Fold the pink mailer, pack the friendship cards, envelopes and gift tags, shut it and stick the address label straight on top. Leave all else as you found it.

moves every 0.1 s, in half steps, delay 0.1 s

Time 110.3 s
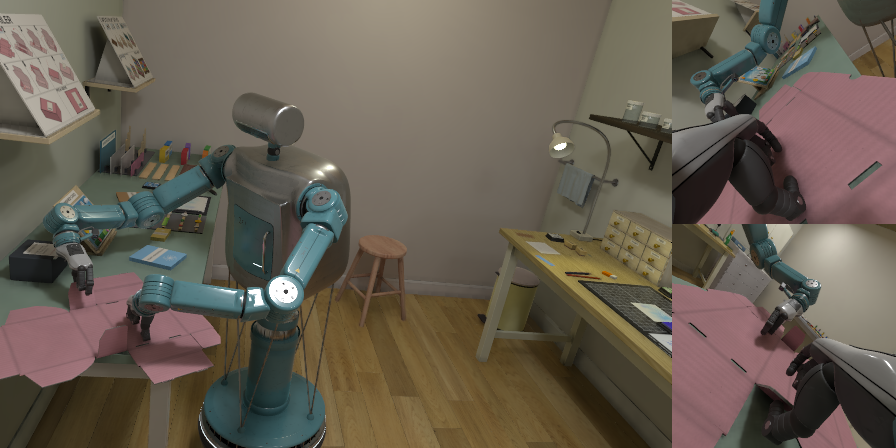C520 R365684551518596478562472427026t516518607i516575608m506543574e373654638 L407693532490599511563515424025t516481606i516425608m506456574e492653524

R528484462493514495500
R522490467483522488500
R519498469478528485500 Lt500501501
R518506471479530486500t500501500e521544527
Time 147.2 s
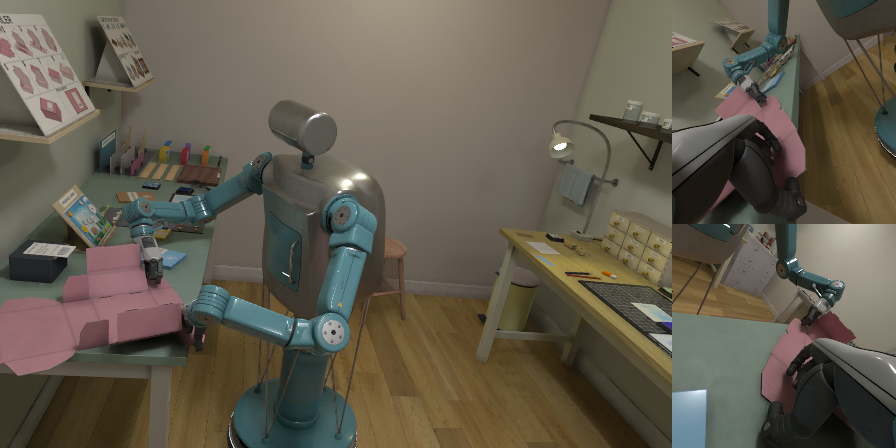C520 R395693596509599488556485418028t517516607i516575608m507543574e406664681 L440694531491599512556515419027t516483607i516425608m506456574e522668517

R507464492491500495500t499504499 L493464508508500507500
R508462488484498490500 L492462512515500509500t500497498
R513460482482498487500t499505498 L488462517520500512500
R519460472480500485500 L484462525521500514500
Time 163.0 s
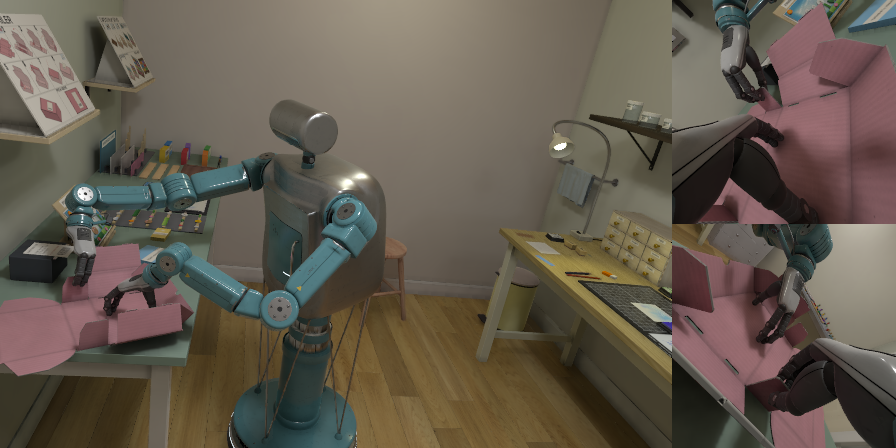C520 R358679558487597479557490419009t515535625i521559626m504560625e399634633 L399690544497600499598503483096t515512622i521395624m504394625e491664528

R499506496t500506500i500494500m500495500
Ri500494500m500495500
Rt500503499i500498499m500499500 Lt499495501
Rt501509496i499495497m500499498
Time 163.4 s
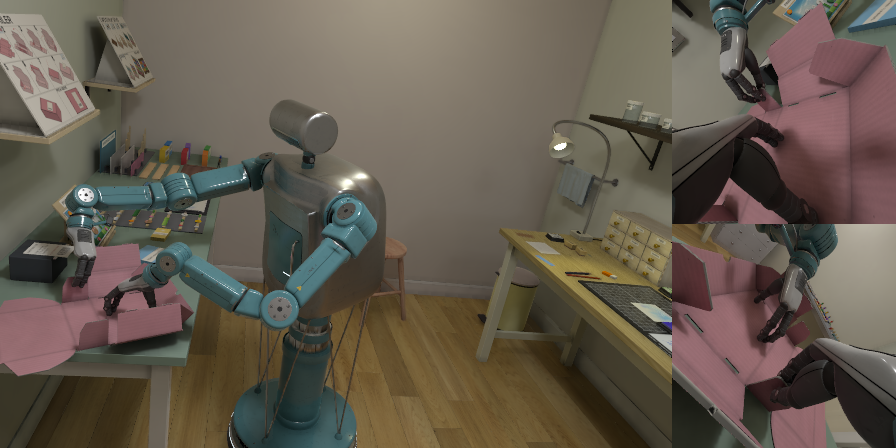C520 R358679558485597481557493418000t515539626i521554626m504555626e399633632 L399690544497600499598503483096t515512622i521395624m504394625e491664528

R497506500503500500500t502516494i499492496m501497498
R507502499509502511500t502518493i499489496m501495498
R522498498513502523500i499489496m501495498
R530500499511504533500 Lm501500501
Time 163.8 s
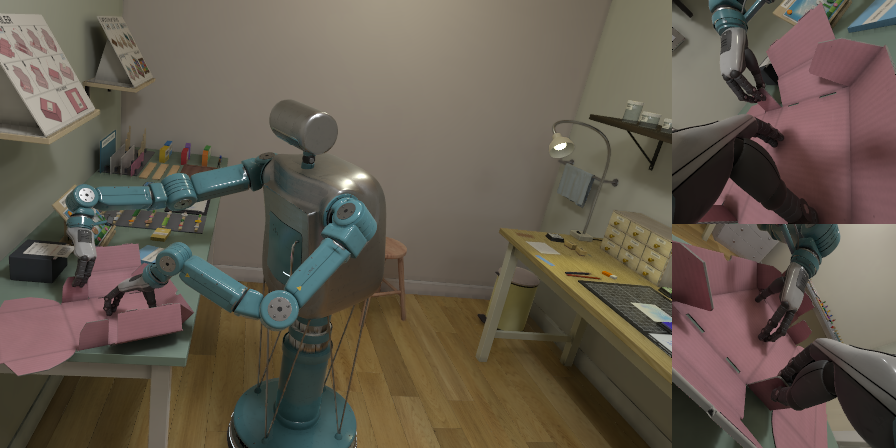C520 R358679558482597484557497418000t515541624i521554626m504555625e399635634 L399690544497600500598503483096t515512622i521395624m504394625e491664528

R532502502505508535500
R533506507496508534500e491544563
R532508511491506533500 Lm500500502
R531510513488506533500
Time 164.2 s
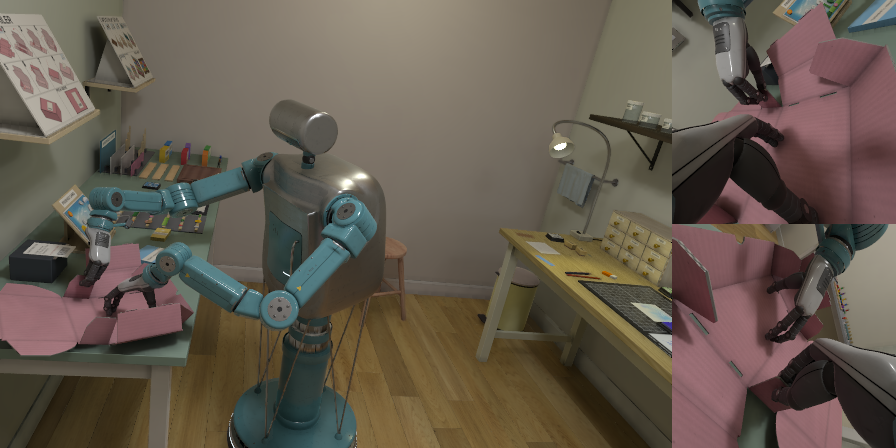C520 R363678558458590489551514415000t514541624i521554626m505554625e397645645 L399690544497600500598503483096t515512622i521395624m504394625e491664528

R531512516484506531500
R533516519482508517500
R536522523486510498500t504516494 Lm500499501
R536528523487512490500 Lt500495501
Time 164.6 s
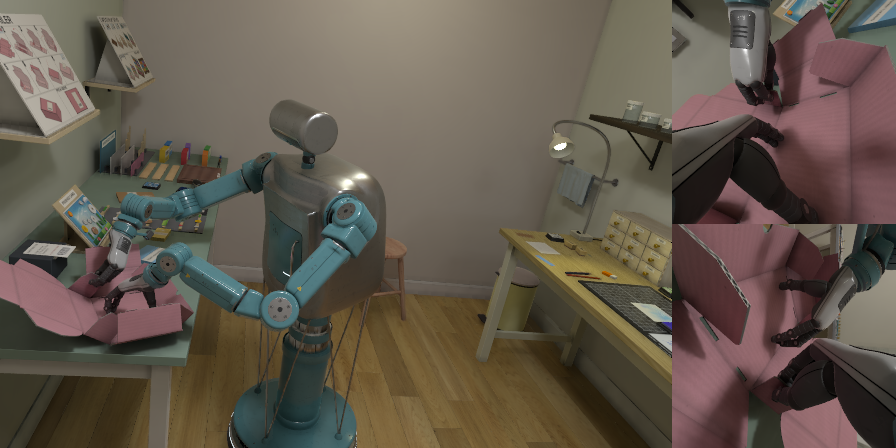C520 R369679561439577482544514411000t513541624i521554626m505554625e399653657 L399690544496600500598503483096t515512622i521395624m504394626e491664528

R532534521488514489500 Lm500499500
R521528514493510491500t506517494i500489495
Lm500499500
R503510500
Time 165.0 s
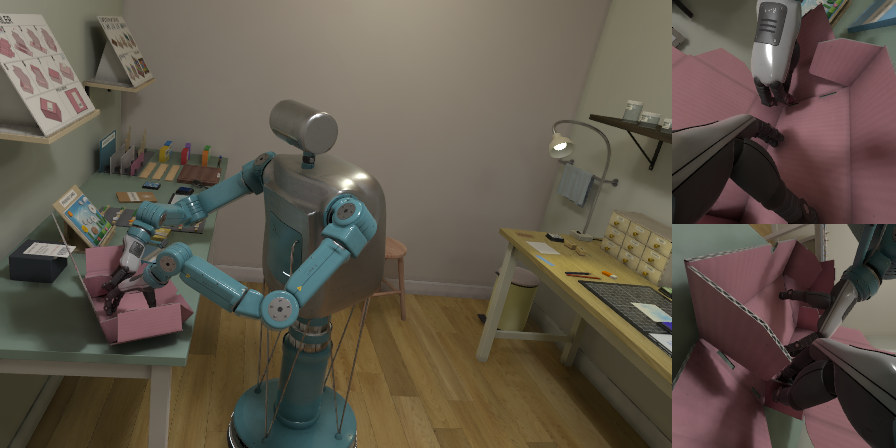C520 R375683565441579480537504407000t513541624i521554626m505554625e402660664 L399690544497600499598503482096t515511622i521395624m504394625e491664528

Lm500499501
hold
R502508499502502496500t508523490i498486494m500494498
R505512496501510494500t510534482i497478489m500490495
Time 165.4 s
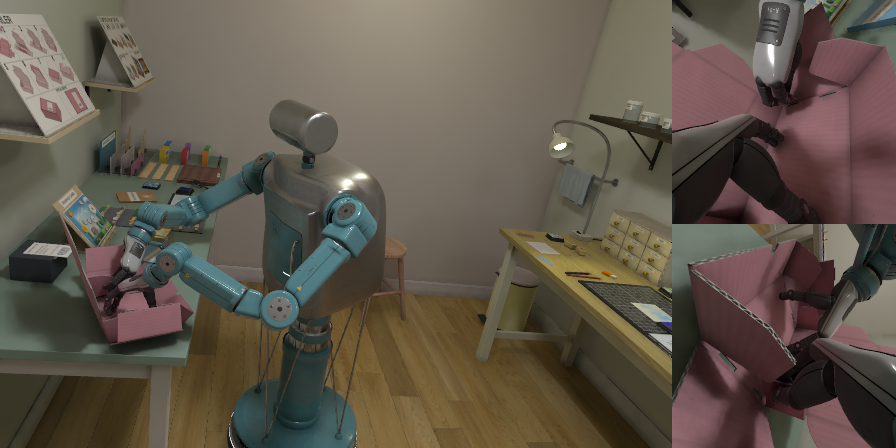C520 R375683565442579480536503407000t513541624i522553625m505554625e402660664 L399690544497600499598503482096t515511622i521395624m504394625e491664528

R506516495501516494500t510537478i497476487m500489494
R508516494502518493500t510537479i497475487
R507518492501518492500
R507520489501524489500m501489495
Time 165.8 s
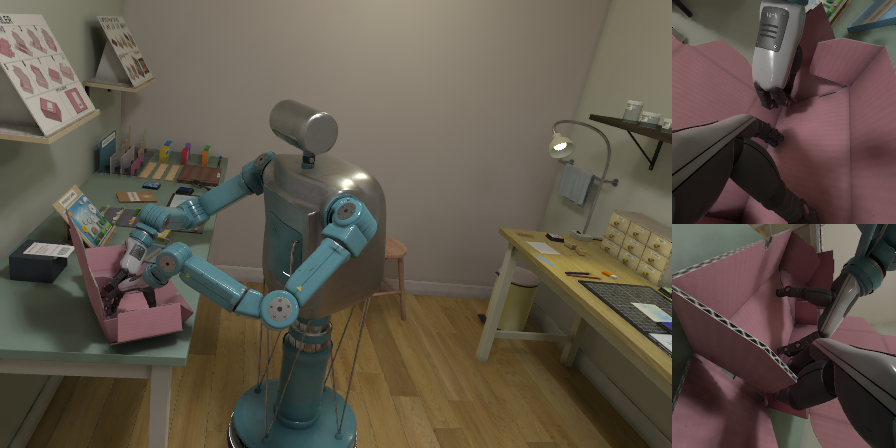C520 R376684564442580485527502404000t513542624i522553625m504554624e404662662 L399690544497600499598503482096t515511622i521395624m504394625e491664528

R506522485500530487500 Lm500498501
R505524483497534487500
R504526486497530487500 L504516499
R501524492500518490500t511537479i497475486m500490496 L514480499
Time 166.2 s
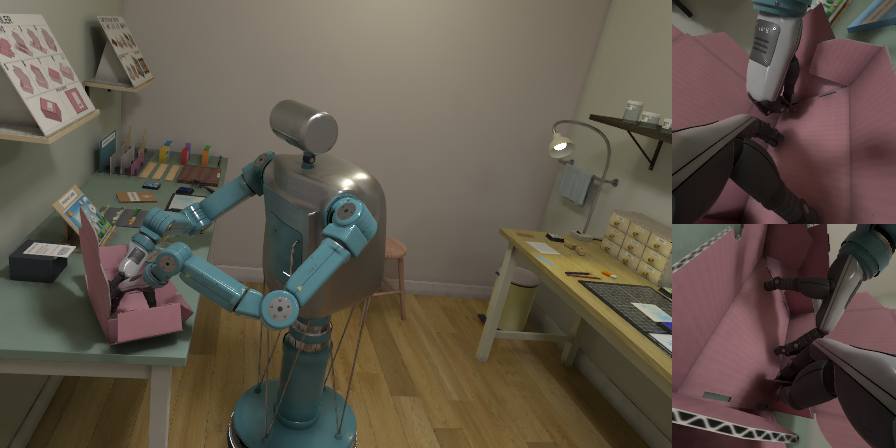C520 R377686562444583494508498400000t513542624i522553626m505554623e407665656 L399690544497600499598503482096t515511622i521395624m504394625e491664528

L522438498502500496500
L523402500t500502500m500502499
L526400497502498499500t500504500m500502499
L532410492503490500500t500504500
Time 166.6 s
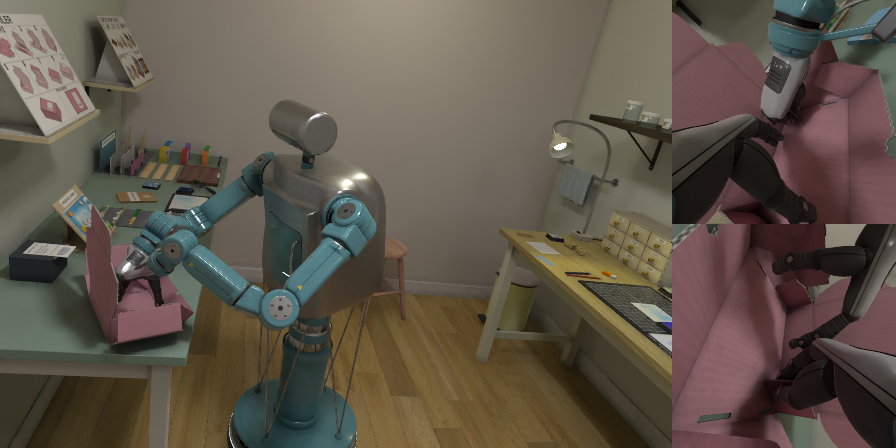C520 R378687561446584497500497400000t513542624i521553626m504554623e409666654 L403679544498600500598501483096t515508623i521395624m504392626e491661525

Rt512537479m500491497 L540424486505482503500t500503500
L545450482508474507500
L545474479509468508500
L544490478509466508500
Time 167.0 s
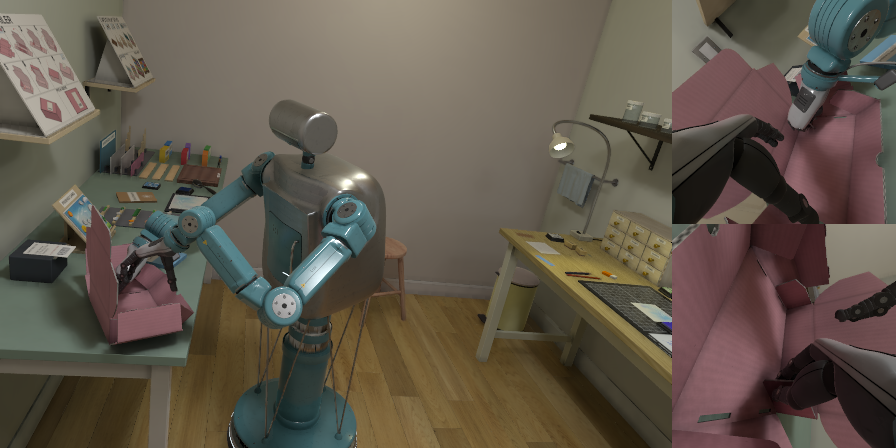C520 R378687561446584497500497400000t513542624i521553626m503554623e409666654 L411663541495600503600505495096t515513623i521395624m504394625e493658520

L543498476509464508500
L541502478509464508500
L541502478507466509500
L541502478507466509500
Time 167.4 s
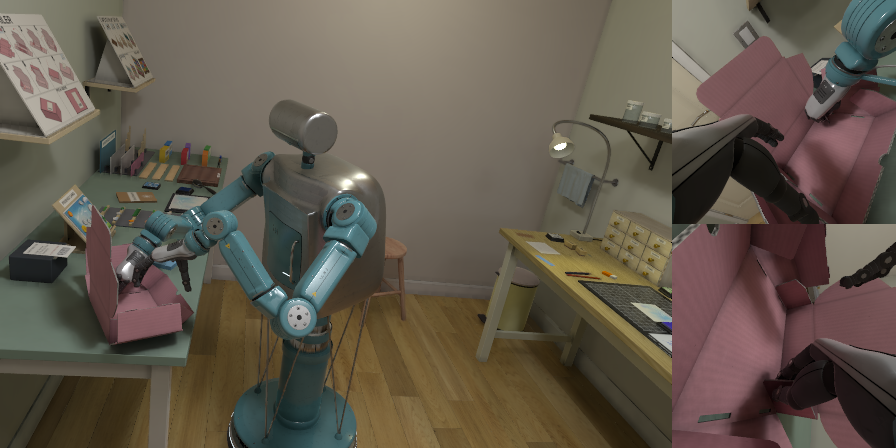C520 R378687561446584497500497400000t513542624i521553626m503554624e409666654 L420661537487599507597511521096t515513623i521395624m504394625e502663519

L541502478509466508500
L541504478509466508500
Rt513537478i498474485m501492497 L541502478509466508500
L542502479509466508500
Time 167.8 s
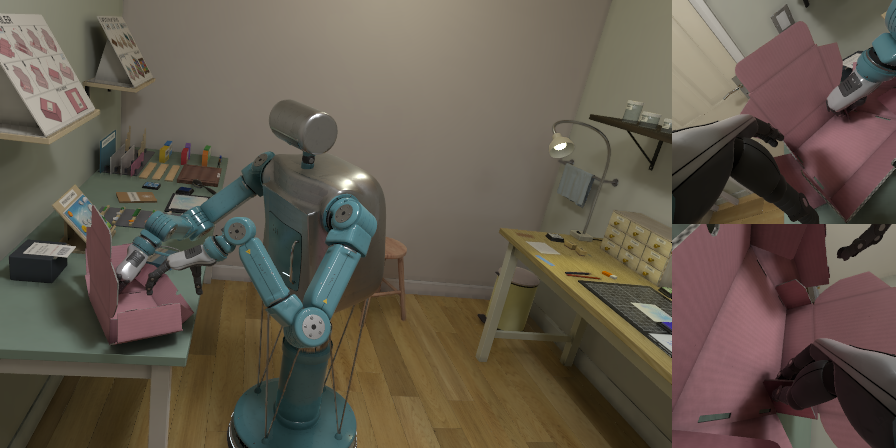C520 R378687561446584497500497400000t513542624i521553626m503554624e409666654 L429661532478597509588516545096t515513623i521395624m504394625e511668520

L542502479507466509500
L541504478507464509500
L536504481508470507500
L520502489505482503500
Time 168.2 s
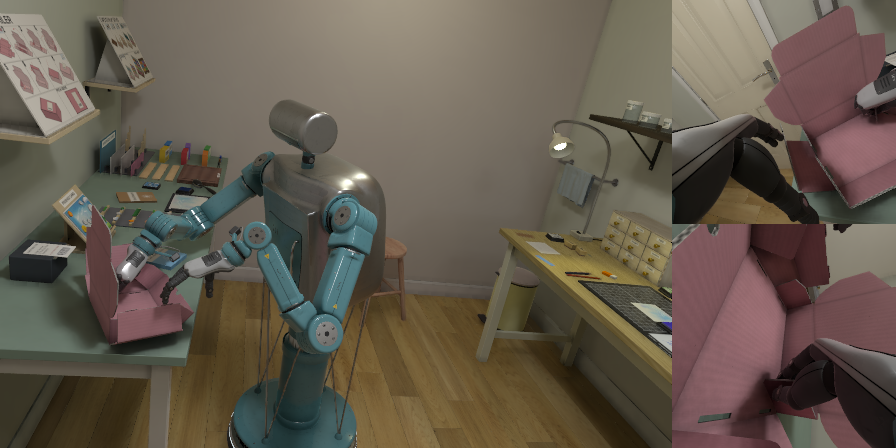C520 R378687561446584497500497400000t514543624i520554626m503554624e409666654 L438661528469595509572518567096t515513623i521395624m504394625e519672522

L505502496
L499502498
hold
hold
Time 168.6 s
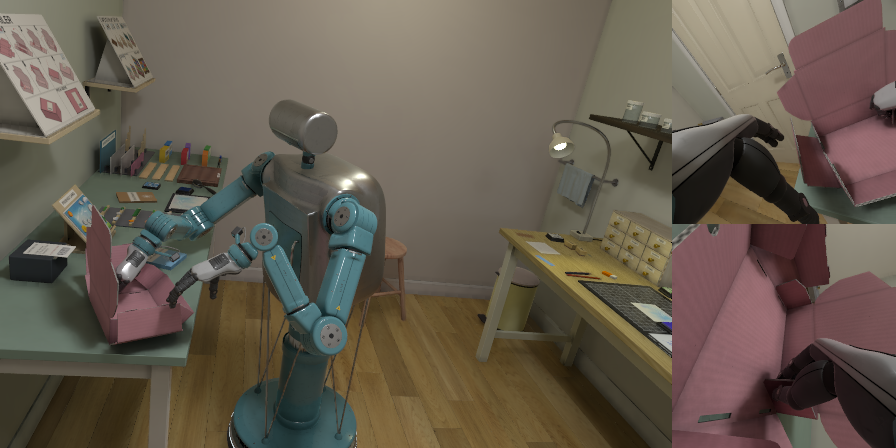C520 R378687561446584497500497400000t514543624i520554626m503554624e409666654 L440661526466594508566517573096t515513623i521395624m504394625e521673523

hold
L496502498
hold
Ri498472484m501492498
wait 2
R500518503 L503538500490500510500
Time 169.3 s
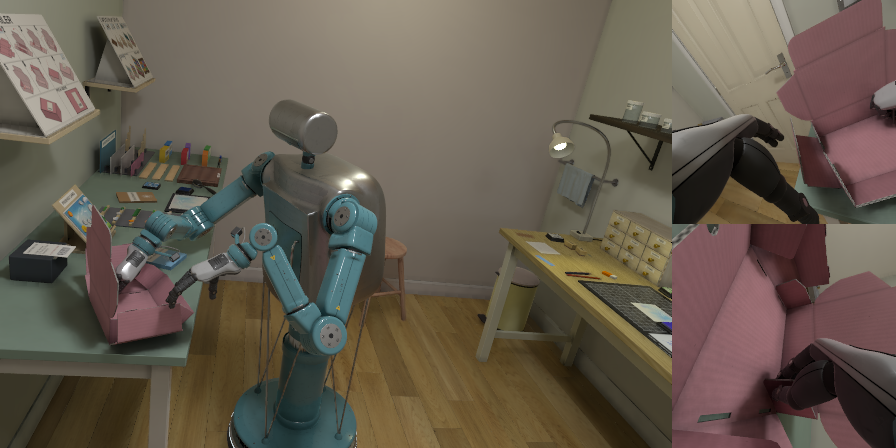C520 R378687561446584497500497400000t514543624i521554626m504554624e409666654 L440661526467594508566517573096t515513623i521395624m504394625e521673522

R500522503 L507572499481498521500
R498524501 L511586501477498526500
R498526501 L505578509477496526500
Rt506536480i498475487m501488495 L490554529482484517500
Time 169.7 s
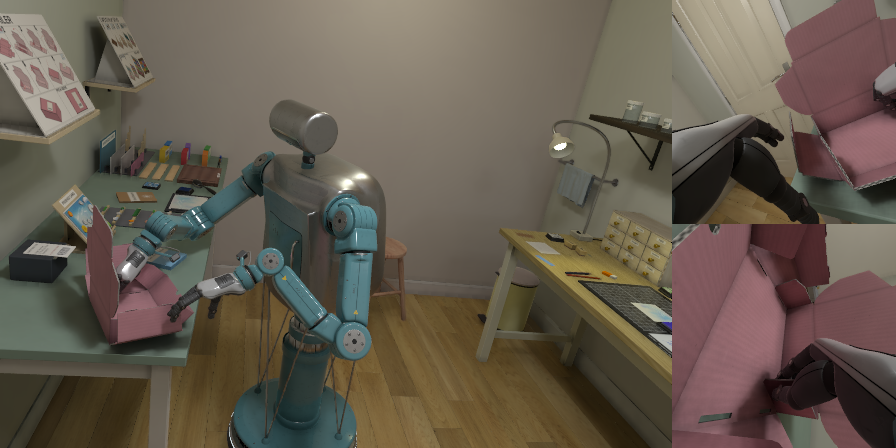C520 R378687561446584497500496400000t514543624i521554626m504554624e409666654 L441675526453588496562536570096t515512623i521395624m504394625e537678529

L472524545489470509500
L462504551494462505500
L460496550495464504500e413528580
L464492526495482504500e441508532
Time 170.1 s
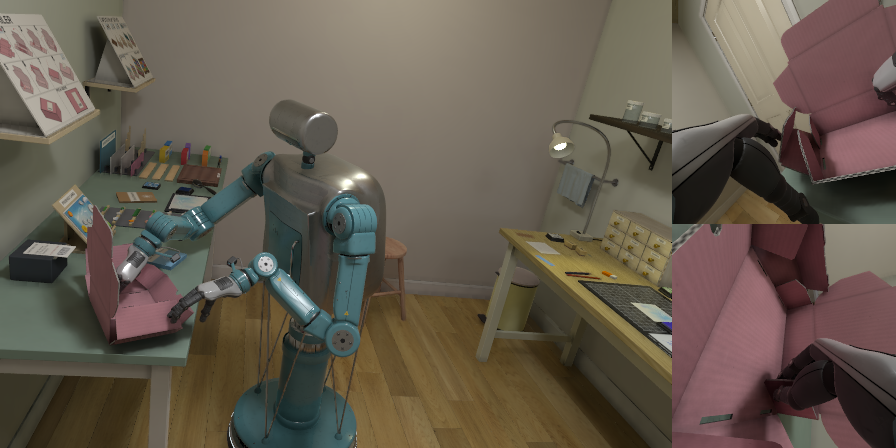C520 R378687560446584497500496400000t512543624i520554626m503554624e409666654 L436679535450584479543545578096t515512623i521394624m504394625e535687548

L470494501495500504500
L481498489498506501500
hold
hold
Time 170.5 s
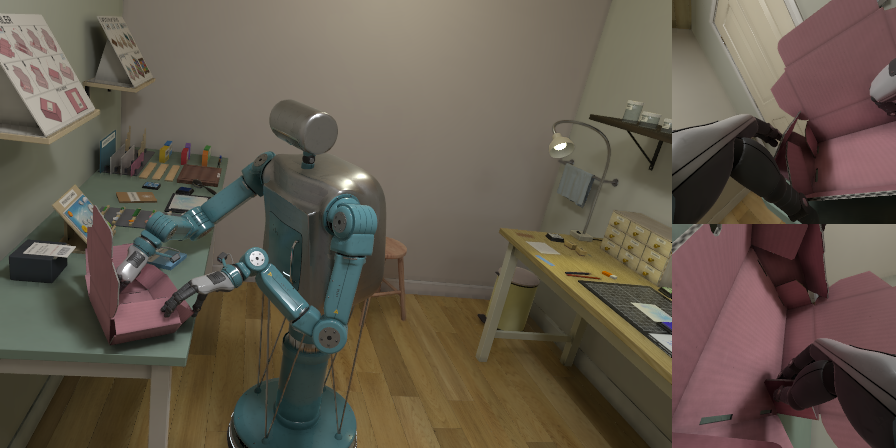C520 R378687560446584497500496400000t512543624i520554626m503554624e409666654 L431678536449583476540548578096t515513623i521394624m504394625e527688552

hold
L493500498498504501500t500493502i500505502m500505500
L489498499498510501500t500488501m500511500
L486496498500512500500t500498500m500512500
L488494497503512500500t501501500i500501500m500512500
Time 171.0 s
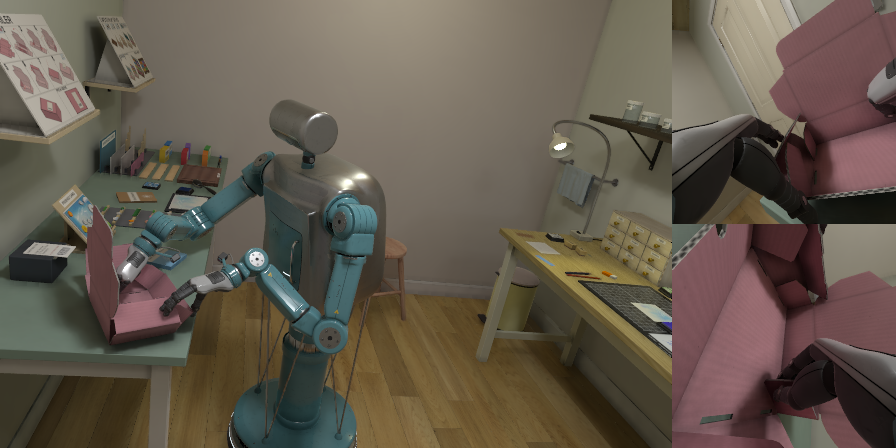C520 R378687561446584497500496400000t512543624i520554626m503554624e409666654 L430677536448582477542548577096t514509624i521397625m504399625e527688550

L488496497503508500500t501495502i500504501m500501500
L490498497502504499500t501492503i500504501
L490498497502504499500t501491502i500504501
L490498497t501496501m500499500
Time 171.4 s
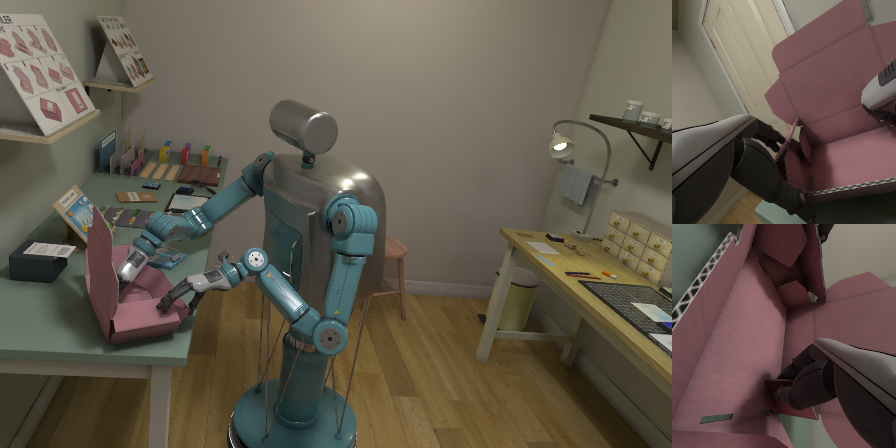C520 R378687560446584497500496400000t512543624i520554626m503554624e409666654 L428676536446582481547547575087t514505625i521401626m504406625e526687548

L490500497498502501500i500502500m500501500
L492500499498502501500t501498500i500503500m500502500
L492500499500502503500t502496501
L490498497498502504500t502494501i500503500m500502500
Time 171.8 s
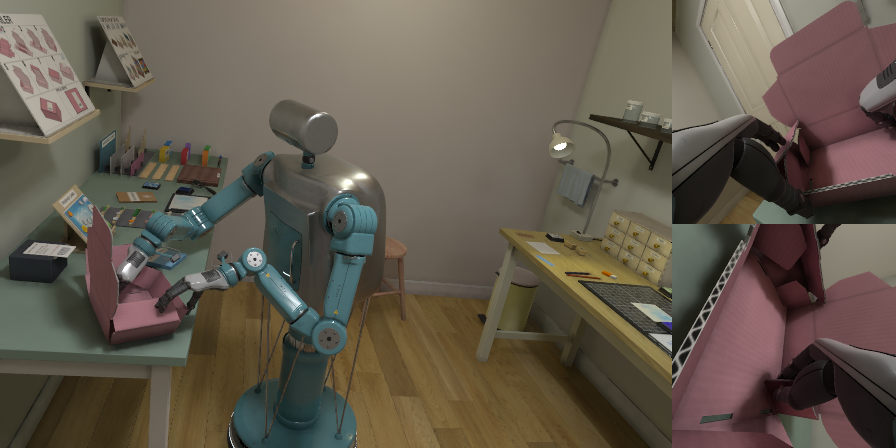C520 R378687560446584497500496400000t512543624i520554626m503554624e409666654 L427676536446582482548548574082t514502625i521404626m504406625e526687547

L492500496498502504500t502493501i500503500m500503500
L492502496497500505500t502492500i500503500
L492502496493498508500t502491500i500504500m500503500
L490502497492498509500t501491500i500505500m500503500
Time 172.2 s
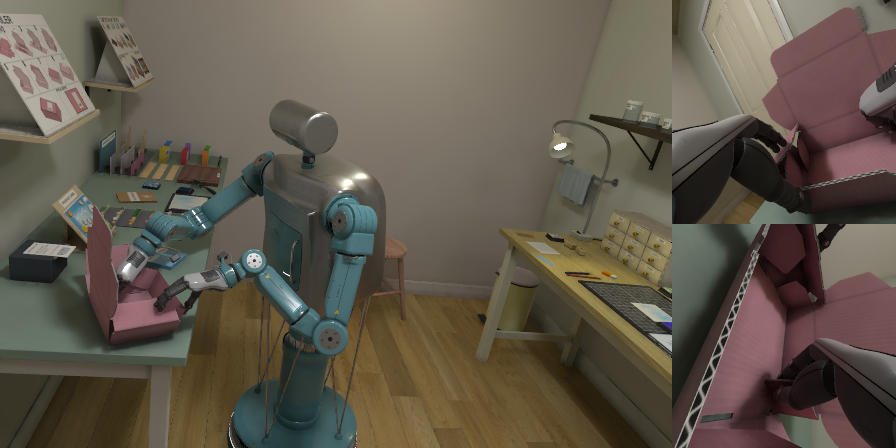C520 R378687560446584497500496400000t512543624i520554626m503554624e409666654 L426675536443580482547551572075t514498626i520408626m504409625e527687547

L490504497493500511500t502490500i500506500m500504500
L492504496493500511500t502490500i500506500m500505500
L493504498i500505500
Lt502498500i501502500
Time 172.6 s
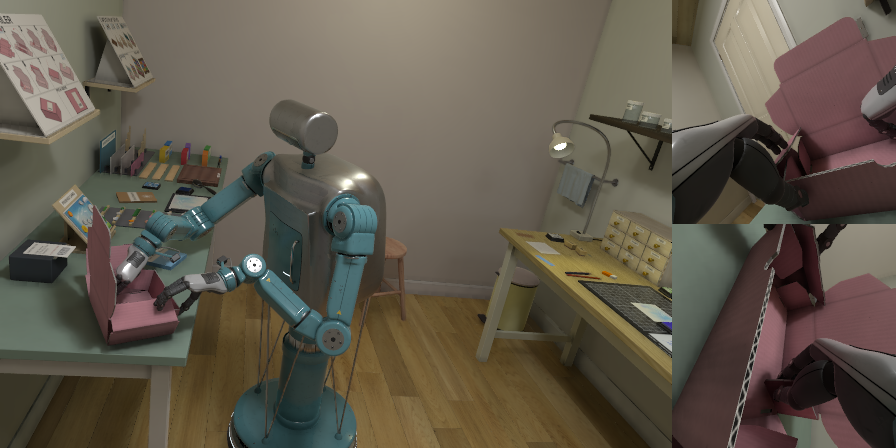C520 R378687561446584497500496400000t512543624i520554626m503554624e409666654 L425675535437574477543558569063t513491626i520413626m504413625e529687547

Lt503501499i501500499
Lt503500499m500501500
Lt503498500i500501500m500502500
Lt503495500i500503500m500504500
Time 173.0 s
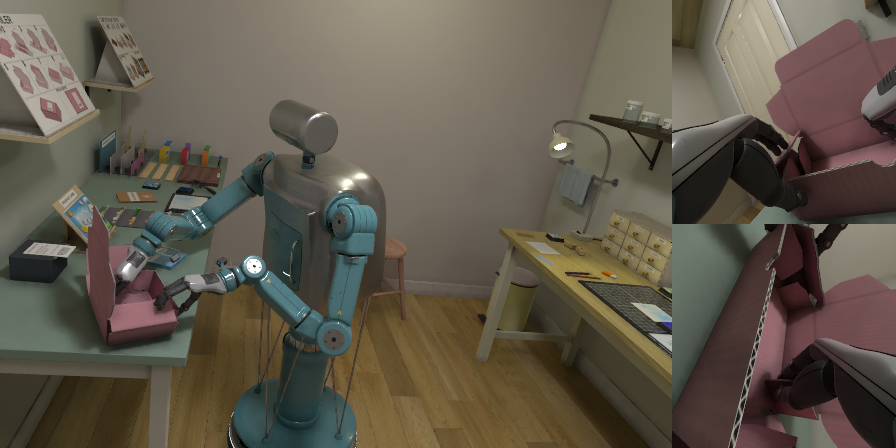C520 R378687561446584497500496400000t512543624i520554626m503554624e409666654 L424675535437574477543558569062t513492625i521414626m504415625e529687548

Lt503494500i500504500m500504500
L497504500495498504500
L498506501487494506500t503494500i500503500m500503500
L500506503483490508500t503493500i500503500m500503500
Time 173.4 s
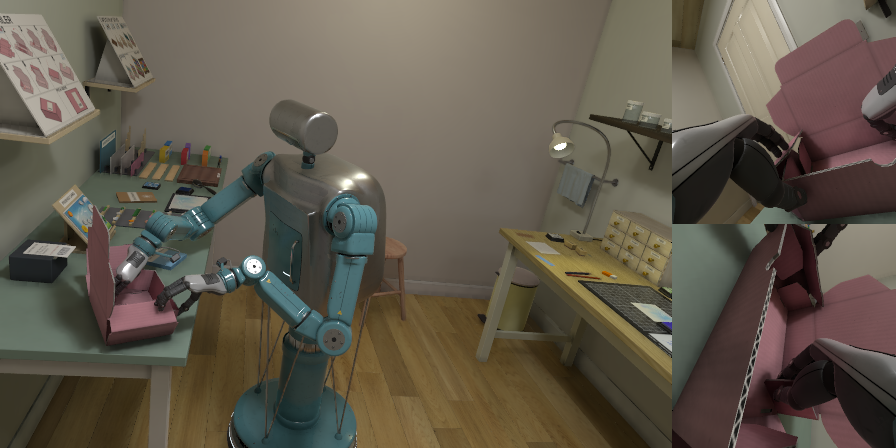C520 R378687561446584497500496400000t512543624i520554626m503554624e409666654 L424675535436573475542560568057t513490624i521417626m504419625e530687548

L498506501481490508500i500504500m500504500e505504516
L496506501487494500500t502494500i500504500
L492506499496502488500t502494500i500504500m500503500
L489508496501504479500
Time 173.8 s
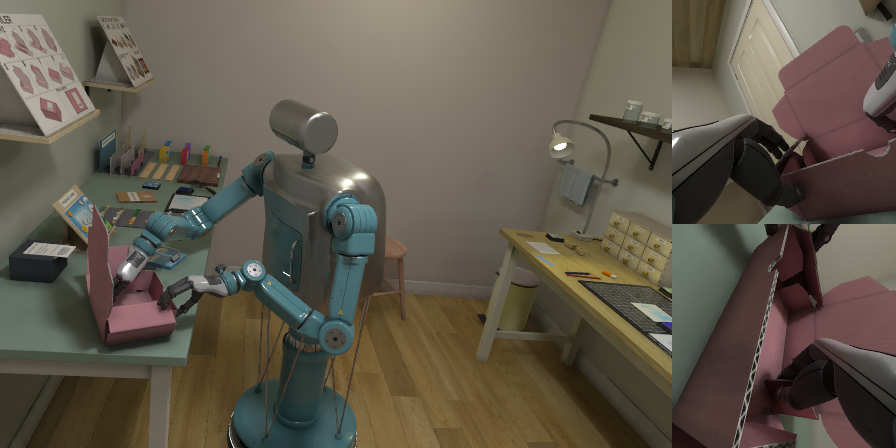C520 R378687561446584497500496400000t512543624i520554626m503554624e409666654 L425676535435567464536569563050t513486624i521420626m504422625e531688551

L489508496501506476500
L488508497502506473500t501494499i500504499m500505499
L485512497502508468500i500504499
L485516497504506466500t502495500
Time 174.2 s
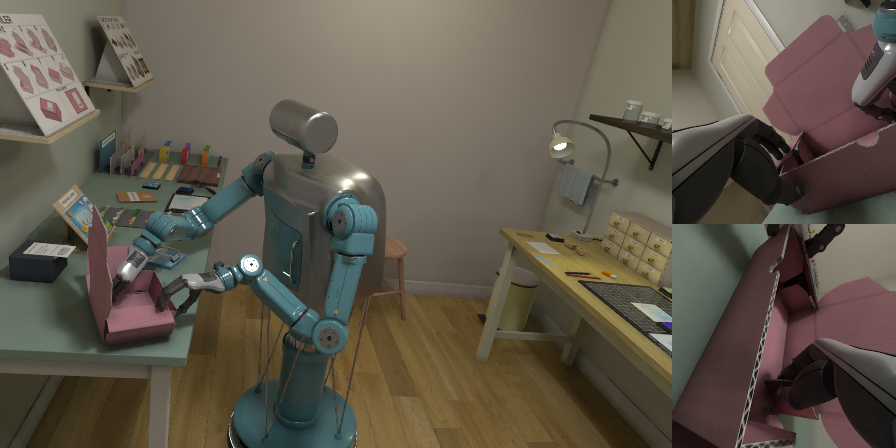C520 R378687561446584497500496400000t512543624i520554626m503554624e409666654 L424676535445576466549562561044t513483624i521423625m504424625e526687548

L488522497505504471500m500503501e462492487
L490522497505502481500t502496500
L495518497504500489500
L496520498
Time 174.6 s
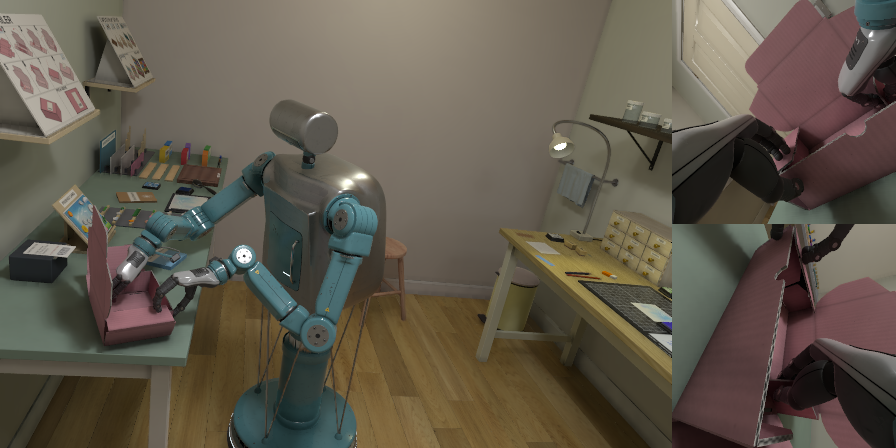C520 R378687561446584497500496400000t512543624i520554626m503554624e409666654 L422677535458585468560553560038t515479624i521426625m504425624e518686546

Lt501501500i500499501
Rt507533483i499477488m501490495 Lt501502500i500498501m500502501
R498518501503498495500t503516494i500489496m501495498 Lt500503500
R500508503505496496500t500499500i500501500m501500500 Lt500503500i500498500
R500498503505496496500m500501500 Lt500501500i501500500m500499501
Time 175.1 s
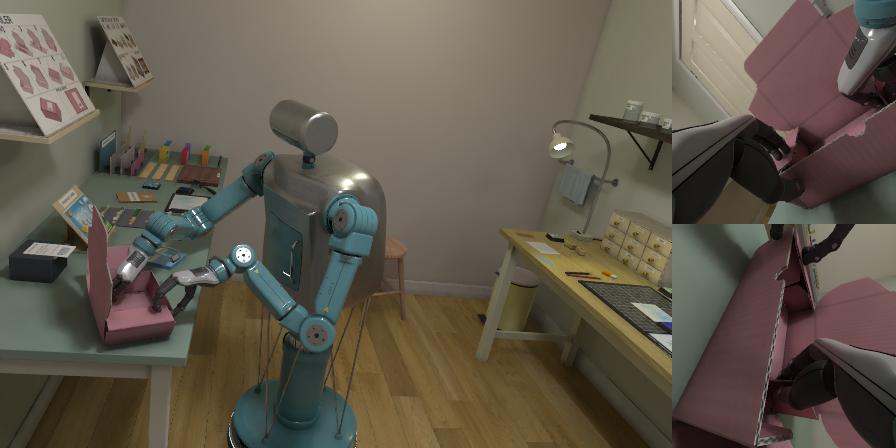C520 R378687561446584497500496400000t512542624i521554626m503554624e409666655 L422677535458585467560553560041t515481624i521425625m504425624e518686546

R500488503503496498500t500499500i499502500m500502500 Li501500500m500499502
R503470508502486496500t501499500i500502500m500502500 Li500501500
R511456517503474490500t501497500i500504500m500503500
R514446524503468488500t502489499i500508499m500509500
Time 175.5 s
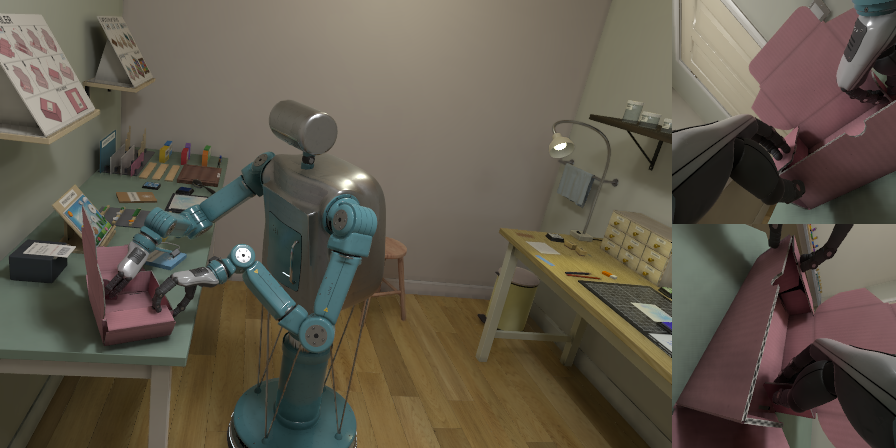C520 R379684562448585496506499400002t511539624i520556626m503557625e407665656 L422677535458585467560553560042t515482624i522424625m504425624e518686546

R514446527503468488500t503485500i500513500m500514501 Lm500500503
R505448529503470485500t503482500i501516500m501517501
R496450534504472479500
R483454537503476475500m501505500 Lm501503501
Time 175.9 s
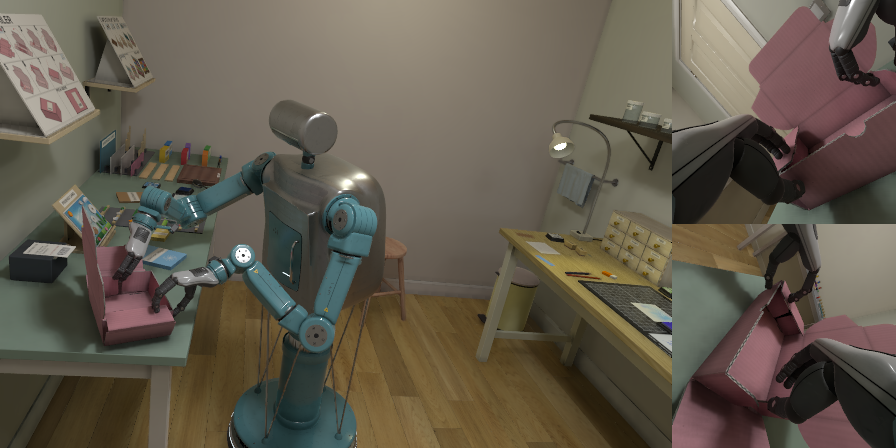C520 R382673568457589486528499404030t514525624i520569626m503571625e401658661 L422677535458585468560553560044t515482624i521424625m504422626e518686546

R472458538500480472500 Lm501504500
R464462539501482469500
R463464540499484467500 Lm500505500
R461466541499484467500
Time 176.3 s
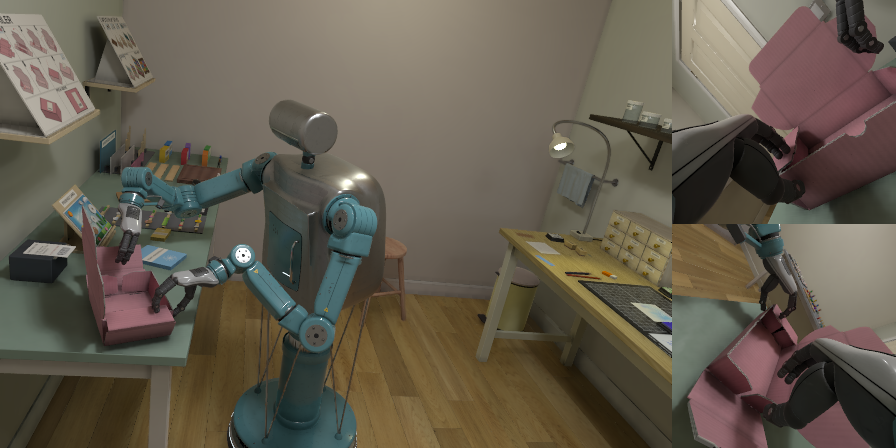C520 R378663576478596481542492410042t515518624i521575626m504576625e397651664 L422677535458585467560553560044t515482624i521424625m504422626e518686546

R462468543498484468500 Lm500506500
R462480546492488471500
R460498550483490472500
R460516552478494476500 Lm501507500
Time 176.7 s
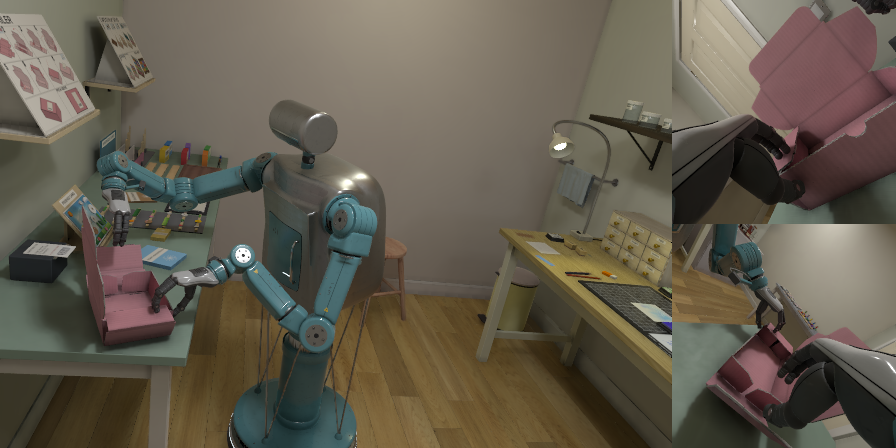C520 R372657585503597477549478415042t515518624i521575626m504576625e394646665 L422677535458585467560553560043t515482624i521424625m504422626e518686546

R460528552474496480500
R463534553471498482500 Lm500508499
R464536551471498482500 Lm500508499
R475526536480500488500
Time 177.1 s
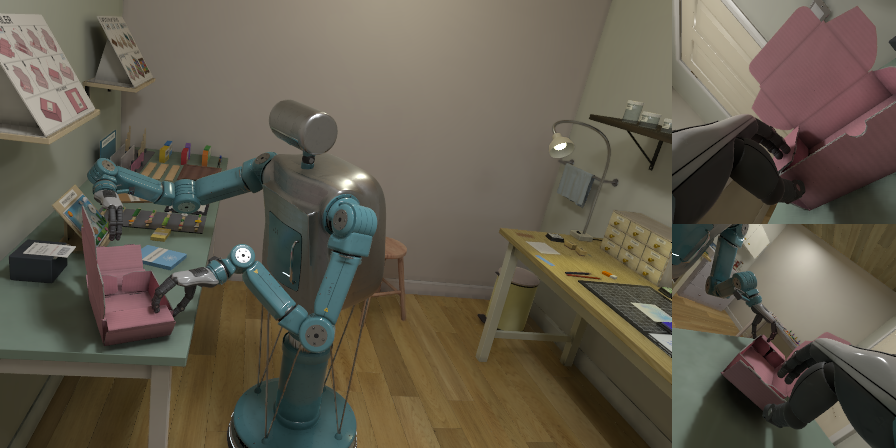C520 R365661596518589458547455424042t515518624i521575626m504576625e396650671 L422677535458585467560553560043t515482624i521425625m504422626e518686546

R488512514492500493500 Lm500509499
hold
hold
Lm501509499
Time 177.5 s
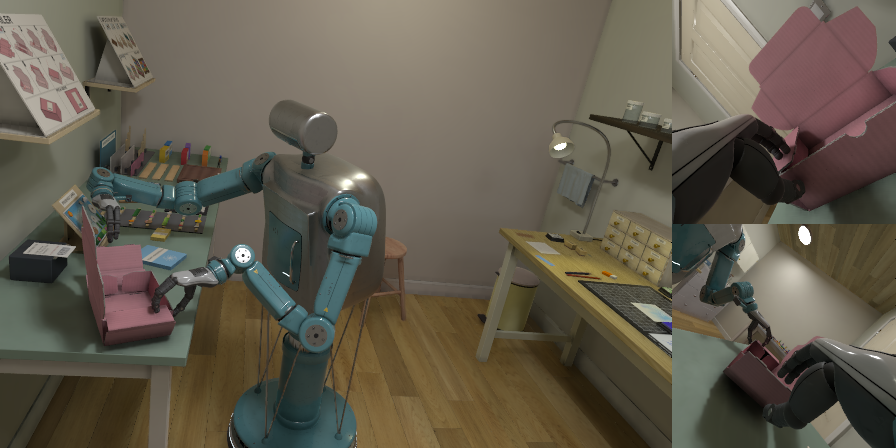C520 R362664601524583450544445429042t515518624i521575626m504576625e397652672 L422677535458585467560553560043t515482624i521425625m504423626e518686546

R499502498 Lm501510499
R500512497499502498500
R505542493498508491500
R513566487498514484500 Lm500511498
R521564478498516484500
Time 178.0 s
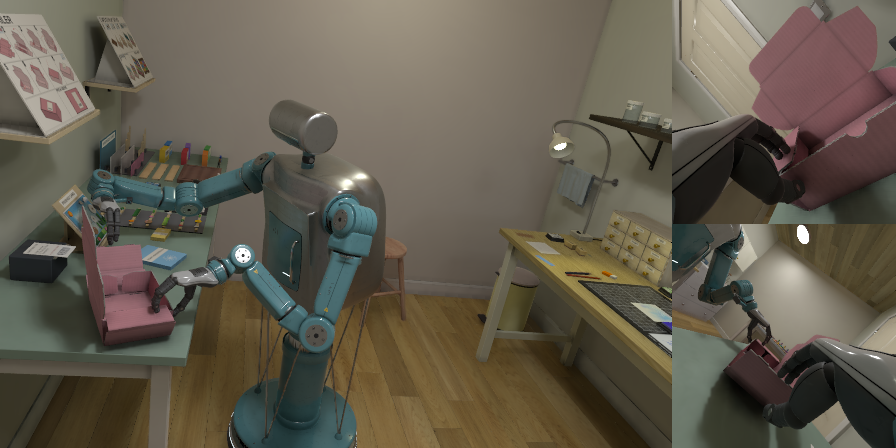C520 R362667600524583449541444428042t515518624i521575626m504576625e398654673 L422677535458585467560553560043t515482624i521425625m504423626e518685546

R525540467500516487500
R531504455505512493500
R536476446 Li500499500m500511498
R538468439504502502500 Lm500512498
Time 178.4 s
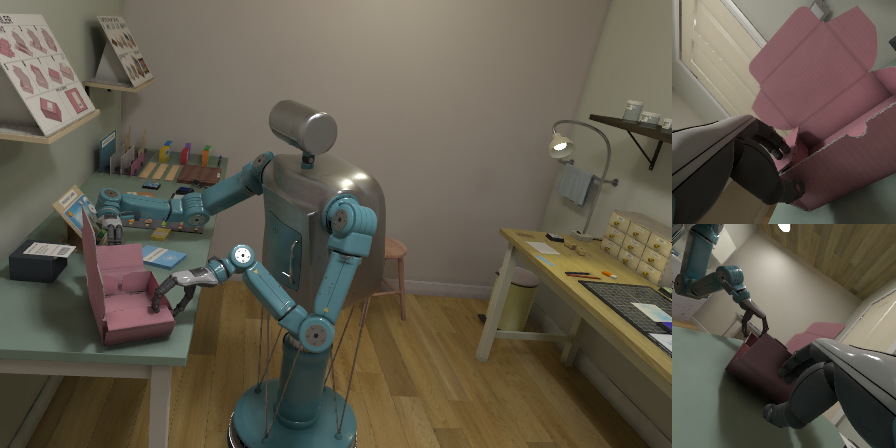C520 R368675593526580447528441424042t515518624i521575626m504576625e403662673 L422677535458585467560553560043t515482624i521425625m504423625e518686546

R539474436504500505500
R540486435505498509500
R539496436504496512500 Lt500500501m501512498
R530506445508492519500
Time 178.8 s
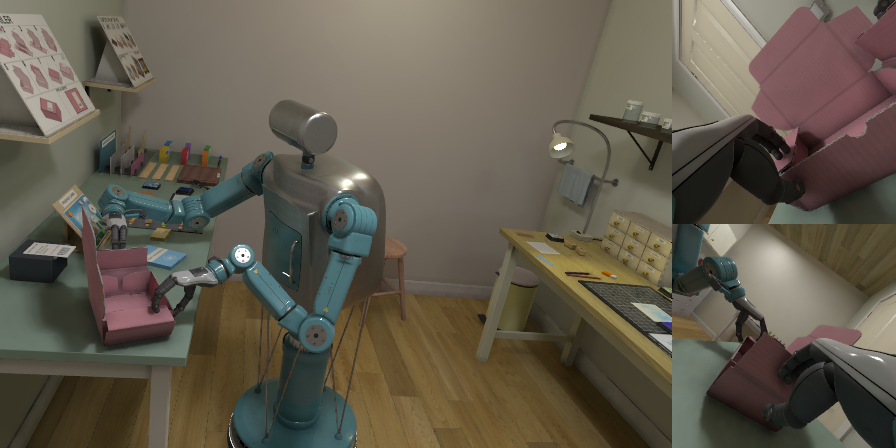C520 R376670580523583449530444422042t515518624i521575626m504575625e404662668 L422677535458585467560553560043t515482624i521424625m504423625e518685546

R521516455512490524500i500501500 Lm501513497
R511524466515490529500i500503500
R506530475515490532500
R499532486515492534500i500503500 Lt500500499
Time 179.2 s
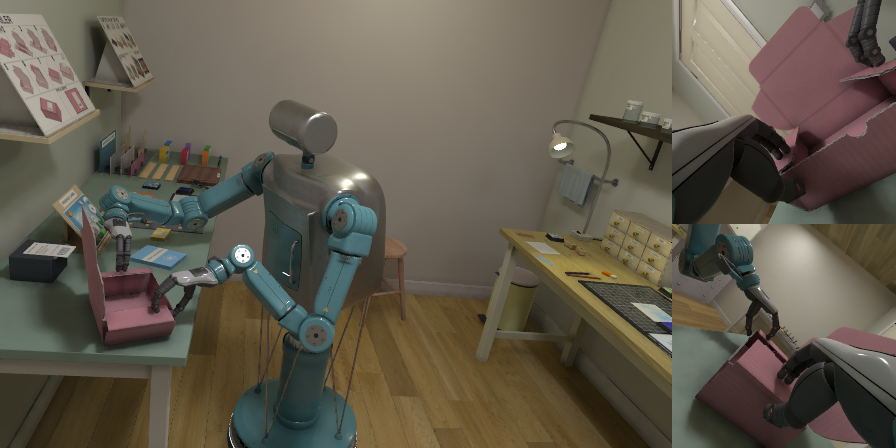C520 R380672571512590457543457421042t515518624i521574625m504576625e403661662 L422677535458585467560553560044t515482625i521424625m504423625e518685546

R497530492514496530500i500502500 Lm500513497
R495518497508500519500 Lt500499499m500514497
R497508500
hold
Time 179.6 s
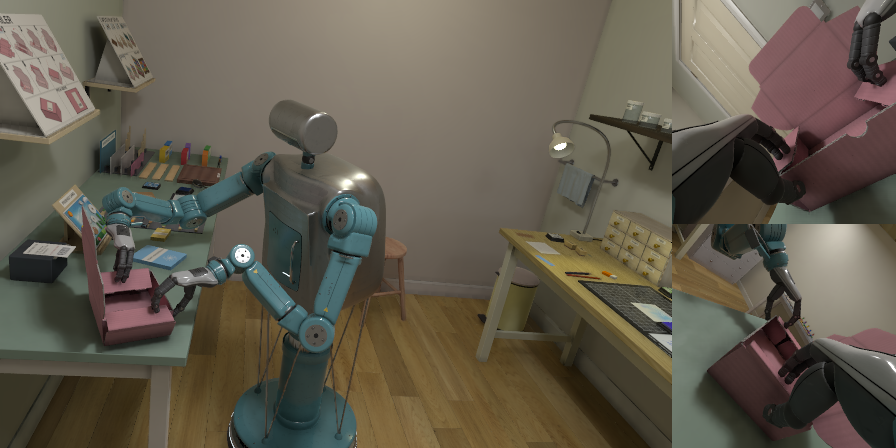C520 R380677569495594466553473419043t515518624i521577625m504576625e402659660 L422677535458585467560553560044t515483624i521424625m504423625e518685546

R497504500502500499500i500499501m499500500
hold
Ri500498500
R499508496502500503500t500503500i500499500m500496500 Lm501515497
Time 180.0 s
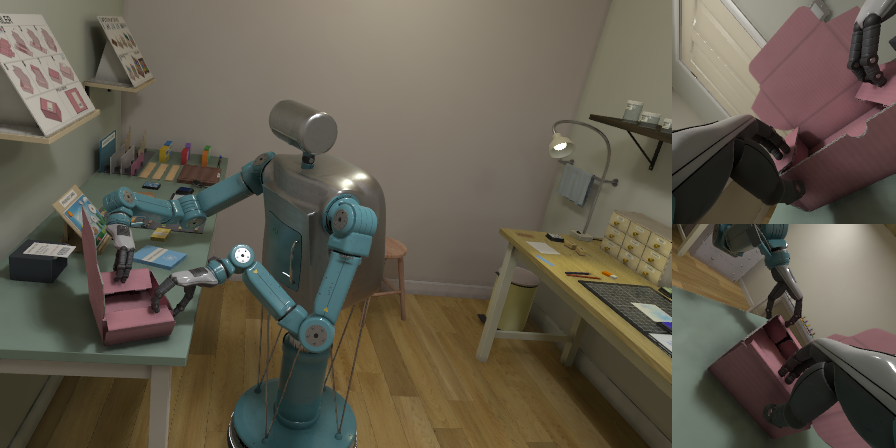C520 R379677569494594466553474419044t515518624i521577626m504576625e402659660 L422677535458585467560553560044t515483624i521424625m504423625e518685546

R499522486507500515500t500504501m501495500
R498532481513500523500t500504500m501495500
R496530488514500517500t500504500i500501500m500501500 Lt500498500
R495520497512502508500t500505500
